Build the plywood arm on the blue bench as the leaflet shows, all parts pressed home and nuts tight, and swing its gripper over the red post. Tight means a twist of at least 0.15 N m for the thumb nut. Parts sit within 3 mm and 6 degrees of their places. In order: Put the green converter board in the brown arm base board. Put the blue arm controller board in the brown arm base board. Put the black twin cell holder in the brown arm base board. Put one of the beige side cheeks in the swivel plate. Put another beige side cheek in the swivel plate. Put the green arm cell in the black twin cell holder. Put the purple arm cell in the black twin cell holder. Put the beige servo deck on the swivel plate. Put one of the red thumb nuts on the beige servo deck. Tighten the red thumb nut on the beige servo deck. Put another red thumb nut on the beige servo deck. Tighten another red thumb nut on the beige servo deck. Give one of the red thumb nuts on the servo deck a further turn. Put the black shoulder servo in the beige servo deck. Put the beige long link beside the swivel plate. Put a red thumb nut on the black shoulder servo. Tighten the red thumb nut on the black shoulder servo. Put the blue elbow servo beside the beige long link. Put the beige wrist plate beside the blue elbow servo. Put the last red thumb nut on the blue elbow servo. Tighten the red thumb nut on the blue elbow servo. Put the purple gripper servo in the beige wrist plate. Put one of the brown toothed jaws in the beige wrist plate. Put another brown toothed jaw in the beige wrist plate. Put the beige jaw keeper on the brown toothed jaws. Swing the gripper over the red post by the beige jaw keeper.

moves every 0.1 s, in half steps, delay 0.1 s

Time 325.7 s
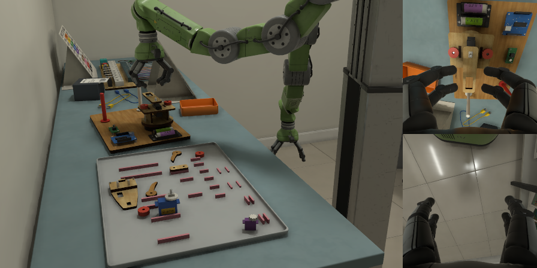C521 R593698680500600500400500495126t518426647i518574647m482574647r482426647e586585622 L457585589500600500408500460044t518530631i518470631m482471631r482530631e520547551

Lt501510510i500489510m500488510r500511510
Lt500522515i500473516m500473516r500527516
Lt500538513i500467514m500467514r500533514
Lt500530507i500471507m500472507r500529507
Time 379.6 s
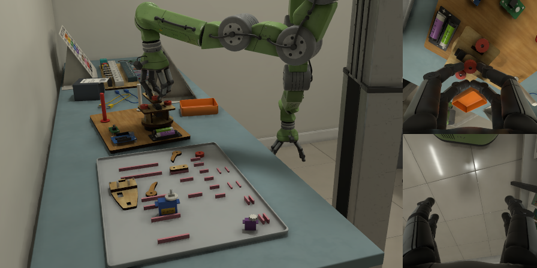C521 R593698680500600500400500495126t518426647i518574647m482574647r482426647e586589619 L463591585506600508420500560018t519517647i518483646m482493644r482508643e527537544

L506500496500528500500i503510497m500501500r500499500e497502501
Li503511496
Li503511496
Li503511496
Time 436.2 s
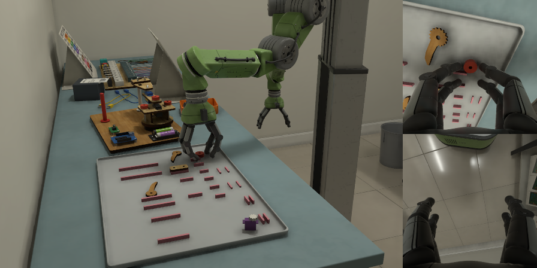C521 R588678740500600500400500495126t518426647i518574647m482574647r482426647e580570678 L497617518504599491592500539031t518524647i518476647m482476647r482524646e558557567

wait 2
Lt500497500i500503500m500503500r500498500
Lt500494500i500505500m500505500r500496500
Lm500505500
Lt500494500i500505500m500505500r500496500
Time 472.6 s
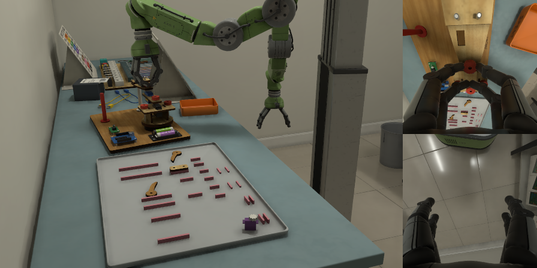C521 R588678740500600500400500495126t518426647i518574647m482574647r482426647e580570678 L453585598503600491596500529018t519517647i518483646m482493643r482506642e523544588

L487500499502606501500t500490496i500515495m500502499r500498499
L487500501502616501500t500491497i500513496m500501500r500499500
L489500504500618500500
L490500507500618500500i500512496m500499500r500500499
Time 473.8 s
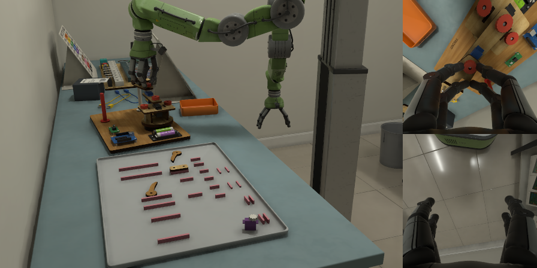C521 R588678740500600500400500495126t518426647i518574647m482574647r482426647e580570678 L448585605492600506441500420018t518517647i518483646m482493643r482506643e527540586

L517500505502620501500t500491497i499512496m500499500r500500499
L518500504500618500500i499512496m500501500r500499500
L518500499500618500500t500489496i499513495m500502499r500498499
L519500497502618501500t500488496i499515495m500504499r500496499
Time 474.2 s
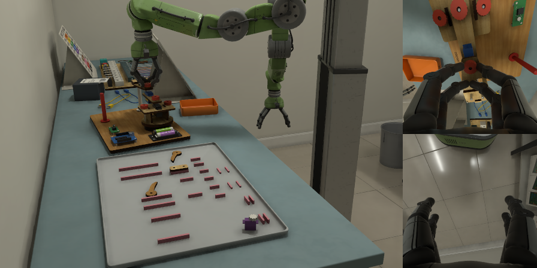C521 R588678740500600500400500495126t518426647i518574647m482574647r482426647e580570678 L451585606500600510400500494018t518517647i518483646m482492643r482507643e526536586

L518500493502618501500t500489496i499514495m500503499r500497499
L516500489500620500500i499514495
L515500487500620500500t500491497i499511497m500499500r500501500
Re500500500 L511500485500618500500i499510497e494462504
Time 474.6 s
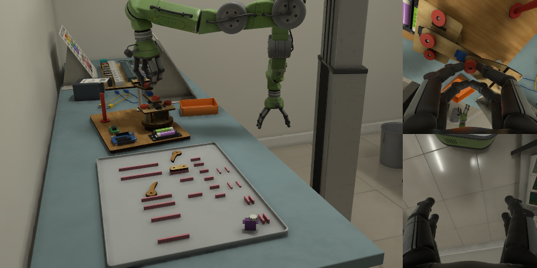C521 R588678740500600500400500495126t518426647i518574647m482574647r482426647e580570678 L455585605507599507432500573018t519517647i518483646m482493643r482506643e526531586

L507500484500618500500i499510497
L505500483500618500500i499511496m500501500r500499500e496480505
L501500483500612500500t500490496i499513495m500502499r500498499e498492504
L501500487500572500500i499513495
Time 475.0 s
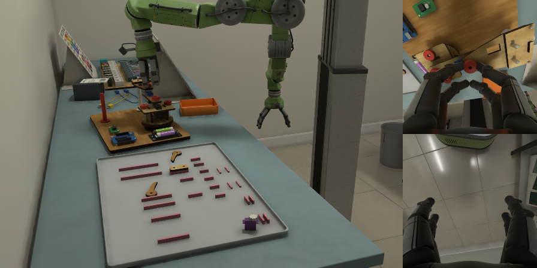C521 R588678740500600500400500495126t518426647i518574647m482574647r482426647e580570678 L456585602510600499511500599018t519517647i518483647m482492643r482507643e525524587

Lt500491497i499511496m500501500r500499500
L502500496500504500500t499490497i499512496m500501500r500499500
Lt499489496i499513495m500502499r500498499
hold
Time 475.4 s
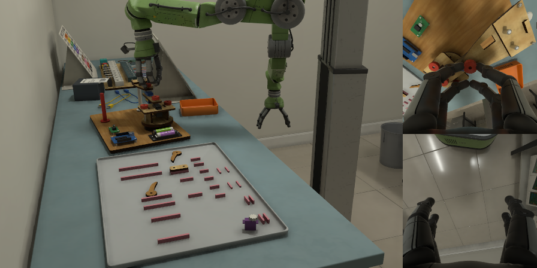C521 R588678740500600500400500495126t518426647i518574647m482574647r482426647e580570678 L455585601510599497532500595018t519517647i518483647m482492643r482507643e525524587

Lt500492497i499510496m500501499r500499499
Lt500497499i500503499m500500501r500500501
L503500499t500501500i500499500m500499500r500501500
Lt500501500i500499500m500498500r500502500
L503500499500496500500t500502500i500498500m500498500r500502500
L504496502500478500500t500503500i500498500m500497500r500503500
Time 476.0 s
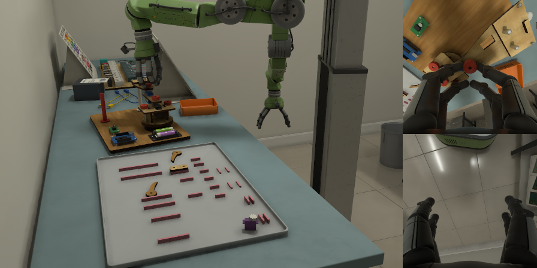C521 R588678740500600500400500495126t518426647i518574647m482574647r482426647e580570678 L455585601510599497531500595022t519519647i518481647m482491643r482508643e525524587

L505492504500454500500t500506500i500494500m500492501r500509501
L505492509500420500500t500508500i500492500m500486502r500515502
L502496514500396500500t500506500i500494500m500486503r500514503
L498498514500384500500t500503500m500489502r500511502
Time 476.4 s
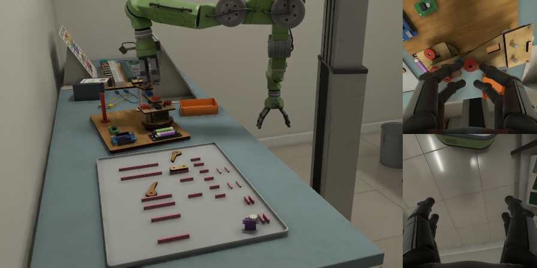C521 R588678740500600500400500495126t518426647i518574647m482574647r482426647e580570678 L456584603510599501488500599034t519526647i518475647m482482644r482518644e525525587

L494498513500382500500
L491498511500380500500m500497501r500503501
L490500509500382500500
L487500505500382500500
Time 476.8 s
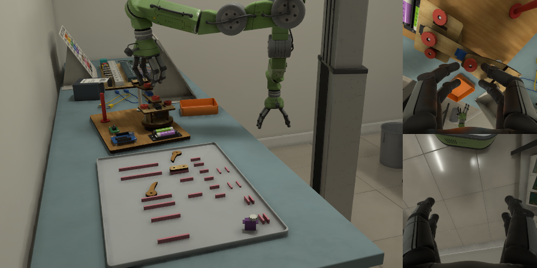C521 R588678740500600500400500495126t518426647i518574647m482574647r482426647e580570678 L454584606506599508417500555038t519527647i518473647m482474646r482526646e525532586

L486500502500380500500
L486498498500380500500
L486498496500382500500
L486498492500382500500
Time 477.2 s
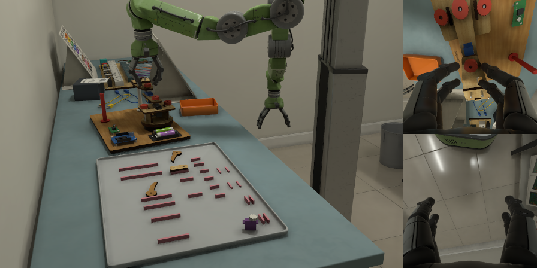C521 R588678740500600500400500495126t518426647i518574647m482574647r482426647e580570678 L450584606498599510404501472038t519527647i518473647m482473647r482526647e526538586

L488500488500382500500
L491500485500380500500
L496498485500382500500
L498498484498382499500
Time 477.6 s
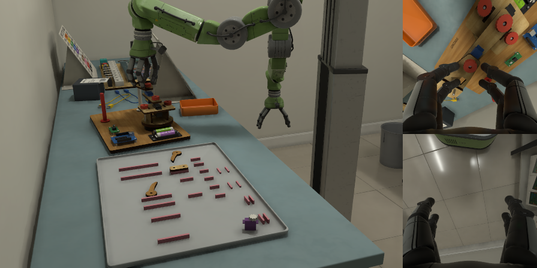C521 R588678740500600500400500495126t518426647i518574647m482574647r482426647e580570678 L448584604491599505460501408038t519527647i518473647m482473647r482526647e526543586

L501500483498382499500
L504498482500380500500
L507498484500380500500
L511498485500382500500
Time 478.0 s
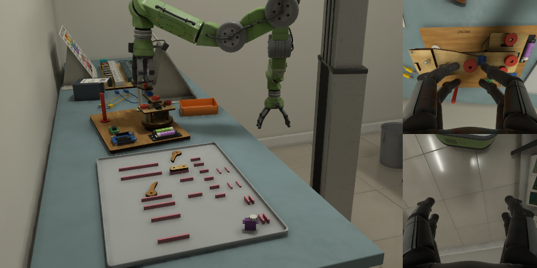C521 R588678740500600500400500495126t518426647i518574647m482574647r482426647e580570678 L448584600491600496545500410038t519527647i518473647m482473647r482526647e525545587

L515500487500382500500
L517502490498382499500
L516502494498382499500e492492503
Re501502498 L517504497500382500500e496482500
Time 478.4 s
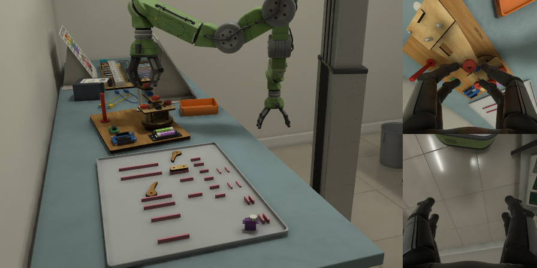C521 R588678740500600500400500495126t518426647i518574647m482574647r482426647e580570678 L451584598498599490597500476038t519527647i518473647m482473647r482526647e524546588

L517504501500390500500e498486499
L513502501500430500500
L504496500500472500500
hold
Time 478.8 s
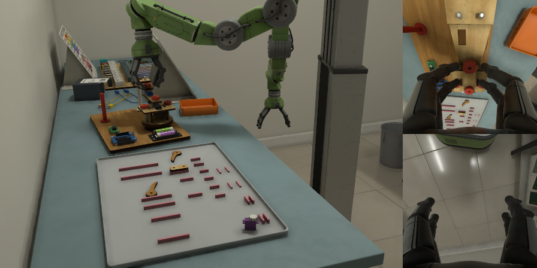C521 R588678740500600500400500495126t518426647i518574647m482574647r482426647e580570678 L453585599504600491592500539038t519527647i518473647m482473647r482526647e523544588

hold
Lt500496500i500503500m500503500r500497500
Lt500491500i500509500m500509500r500491500
Lt500495500i500503500m500503500r500497500
Lt500493498i500511497m500511497r500489497
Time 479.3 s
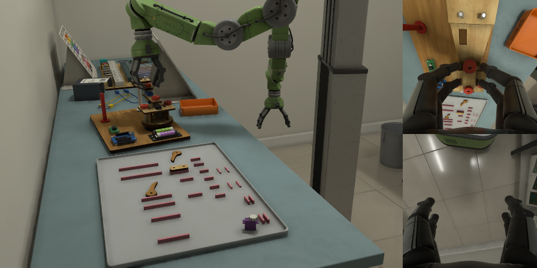C521 R588678740500600500400500495126t518426647i518574647m482574647r482426647e580570678 L453585598504599491592500540032t519524647i518476647m482476647r482524647e523544588

Lt500497500i500502500m500502500r500498500
Lt500495500i500504500m500504500r500496500
Lt500501500i500499500m500500501r500500501
Lt500492497i500513496m500512496r500488496
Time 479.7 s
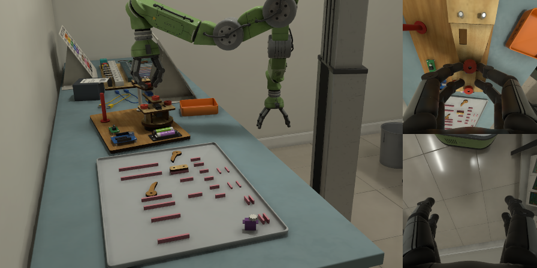C521 R588678740500600500400500495126t518426647i518574647m482574647r482426647e580570678 L453585598504599491592500539022t519518647i518481646m482482646r482518646e523544588

Lt500484492i500525489m500523489r500477489
Lt500479490i500531485m500528485r500472485
Lm500519490r500481490
Lt500480491
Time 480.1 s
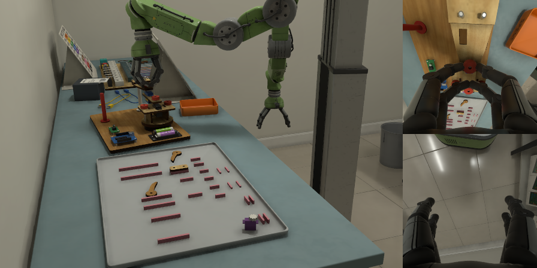C521 R588678740500600500400500495126t518426647i518574647m482574647r482426647e580570678 L453585598504599491592500539017t519516646i518483646m482494641r482505641e523544588

Li500529486m500516492r500484492
Lt500481492i500528487
Li500527487m500515493r500485493
Lt500482493i500526488m500514493r500486493
L503498499500504500500t500483493m500513494r500487494
L499498497500524500500t500484493i500524489m500512494r500488494
L495500496502550501500t500485494i500522491m500510495r500490495
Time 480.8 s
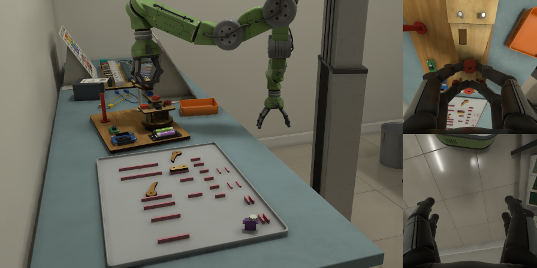C521 R588678740500600500400500495126t518426647i518574647m482574647r482426647e580570678 L453585598504599490593500537017t519516646i518483646m482494642r482505642e523544588

L493500497502580501500t500486495i500521492m500509496r500491496
L490498498500604500500i500520492m500508496r500492496
L489500500500614500500t499487495i500520492m500508497r500493497
L488500503502618501500t499489495i500519492m500506497r500494497
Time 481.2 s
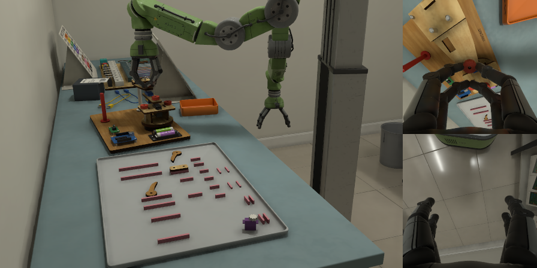C521 R588678740500600500400500495126t518426647i518574647m482574647r482426647e580570678 L451585598498600490597500475018t519516646i518482646m482494642r482506642e524544588

L489500506502618501500t500490496i500517493m500505498r500496498
L492500508502618501500t500491496i500516494m500504498
L496500509499618502500m500503499r500497499
L497500512499618502500
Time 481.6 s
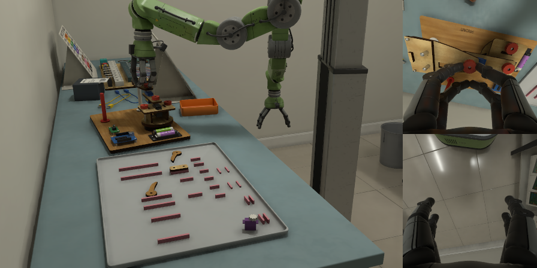C521 R588678740500600500400500495126t518426647i518574647m482574647r482426647e580570678 L448585600491600496544500410018t518516646i518482646m482494643r482506643e526543587

Re498500499 L499500513500616500500t500491497e504484495
L504500511502616501500i500517494m500505498r500495498
L509500510502618501500
L509500510500618500500
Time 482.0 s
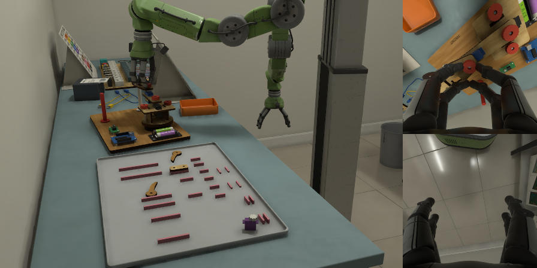C521 R588678740500600500400500495126t518426647i518574647m482574647r482426647e580570678 L448585604491599505460501408018t518516646i518482646m482494643r482506643e527541586

L512500508500618500500
L515500505502618501500i500516494m500503498r500497498
L516500503502618501500t500492497i500515495r500497499
L516500498500610500500m500502499
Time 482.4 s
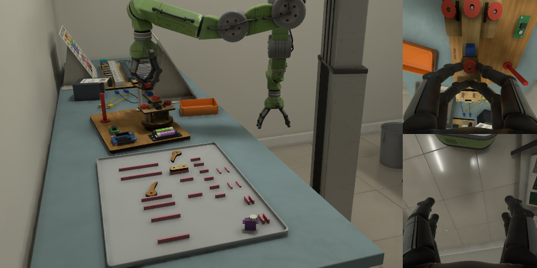C521 R588678740500600500400500495126t518426647i518574647m482574647r482426647e580570678 L450585606497599510404500471019t519516646i518482646m482494643r482506643e526537586

L511500496500570500500r500498499
L504500500502528501500i500515494r500497499
hold
L501500503500500500500i500513495r500498499
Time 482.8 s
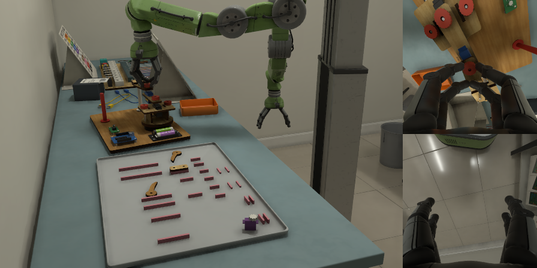C521 R588678740500600500400500495126t518426647i518574647m482574647r482426647e580570678 L452585606501599511401500513017t519516646i518483646m482493643r482506643e526534585

hold
hold
L505500502500522500500
L508500501500548500500
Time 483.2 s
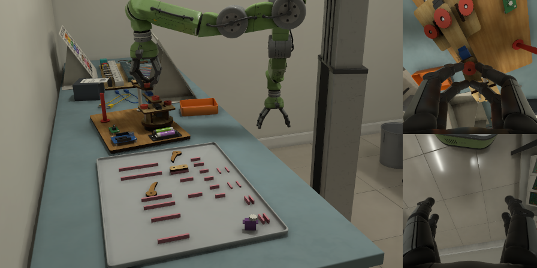C521 R588678740500600500400500495126t518426647i518574647m482574647r482426647e580570678 L452585606502599510401500514017t519516646i518482646m482493643r482507643e526534585

L512500499502568501500
L512498497502574501500i501515495m500503499r500497499
L509500495500550500500
L503500497500520500500i501516494
